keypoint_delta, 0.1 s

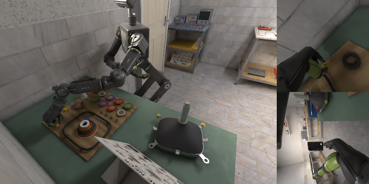R 37 476 893, 92 -34 20, 38 59 -71, 96, tips 15 -12 123, 21 106 124, 4 106 125, -13 107 122, -28 104 102. L -491 593 470, -2 100 0, 70 1 71, 7, tips 15 -31 124, 16 -61 125, 6 -44 69, -9 -40 61, -21 -40 55. Base. Camera 650, -2 62 78, 100 3 0

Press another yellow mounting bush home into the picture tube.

R500500500501500500500500500 L538461496493499497507500503t501487496i502513496m500500497r500500497l500500498 B500500500
